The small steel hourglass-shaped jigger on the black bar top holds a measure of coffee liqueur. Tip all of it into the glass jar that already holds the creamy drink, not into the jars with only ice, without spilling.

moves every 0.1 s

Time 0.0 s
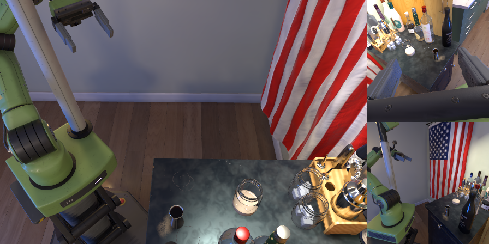C553 R443615403556541428422498438094e362630427

R500499498
R500499502501499500500
R501500507503497501500
R500501517506494502500
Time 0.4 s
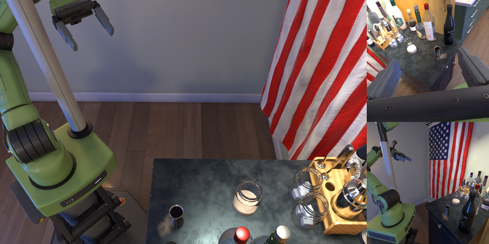C553 R444615406558544431424499435094e361628426

R497502529509491503500
R490504539511489504500
R480506544512487504500
R470508543513486503500
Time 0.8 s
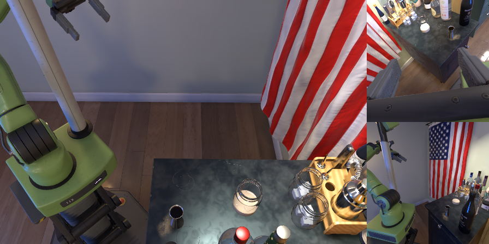C553 R438618424566556450436507424094e359619417

R461509538513486503500
R454509530512487502500
R449510522511488502500
R447510511510488501500
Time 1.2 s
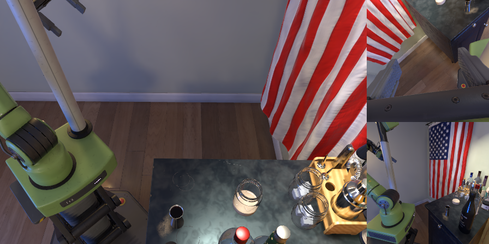C553 R417622436572564473451519415094e349615403

R447510499509488500500
R449510487508488499500
R453509476506489499500
R459508466505489499500
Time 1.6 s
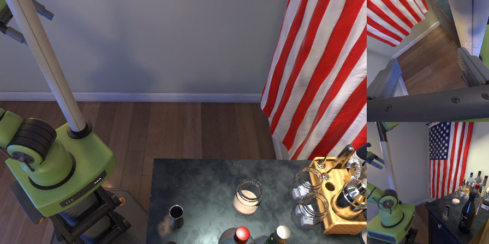C553 R399626431575565491465528411094e336617381

R464508459504490499500
R471508454503491499500
R478507450502493499500
R486507447502494499500
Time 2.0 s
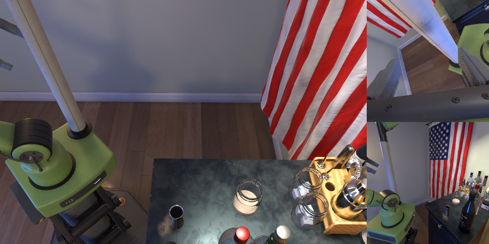C553 R385630410577563507479535409094e328624354

R494508445502495500500
R506508446501497502500e495529460
R518508448499499504500e493527478
R529508454498501505500
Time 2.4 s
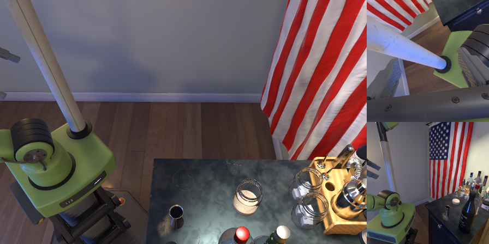C553 R388633390575565512483536408094e326636337

R537509460498503506500
R542509465498504506500
R546510469498505507500e497486533
R549511473497507507500e506472531
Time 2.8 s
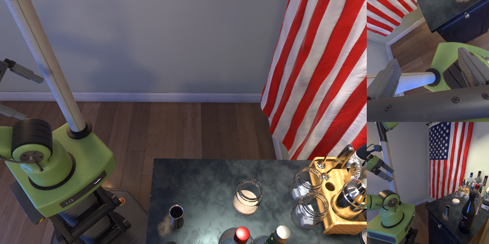C553 R407639373567574507474532409094e323637346

R551511475497508506500
R551512477497509506500
R551514479497509506500
R552516480497510505500
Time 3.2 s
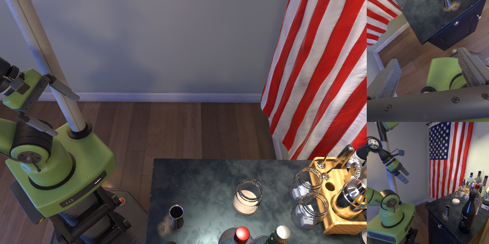C553 R429645365559581496461525411094e332619355

R551518481497510504500
R550520482497511504500
R549521482497511504500
R548525482496511503500
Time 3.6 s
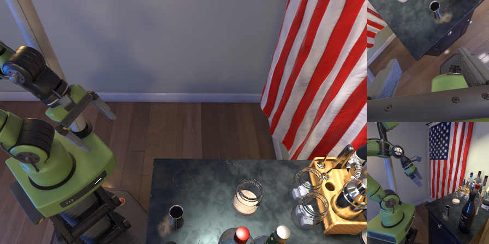C553 R448653358553584486448519417094e353602362

R547528482496512502500
R544530482495512501500
R542532483494512500500
R540536483494512499500
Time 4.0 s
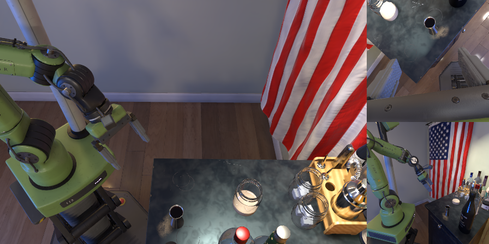C553 R467666352546584471434511426094e380592366

R537539483493512498500
R534541483491512497500
R530543483490512496500
R526545484488511495500
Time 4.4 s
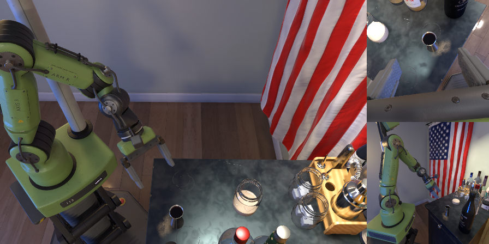C553 R482684345542578454422505438094e413594369

R522547485486510494500e579534523
R517543487486508494500e571541528
R512537489488507494500e559544528
R506527491491505495500
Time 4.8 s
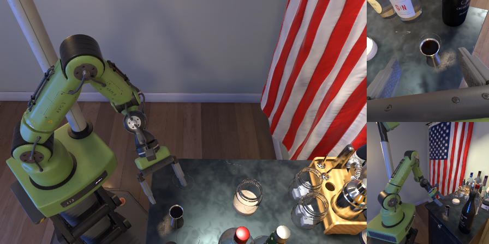C553 R490704339541563434415500448094e442609379

R502518494493503497500
R500509497496501498500
hold
hold
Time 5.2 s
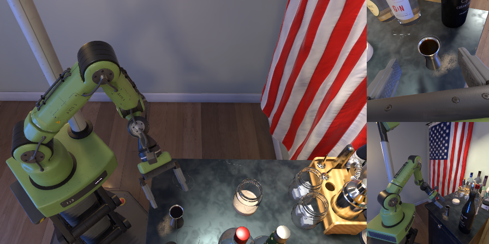C553 R491708338541559430414500449094e449617384

R499499499
R499499499
hold
R498498499
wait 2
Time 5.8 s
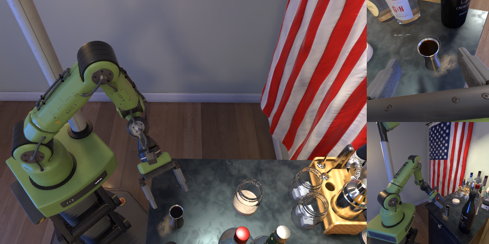C553 R491707338541559430414500449094e449617384

R499500499500500500482
R500504497
R501511493
R504521488
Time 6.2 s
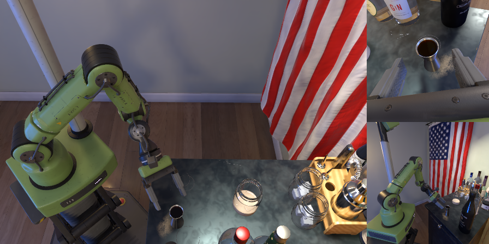C553 R491711336541559430414500449076e451619383

R507529484
R508528483
R507522484500500500460
R505513489500500500460
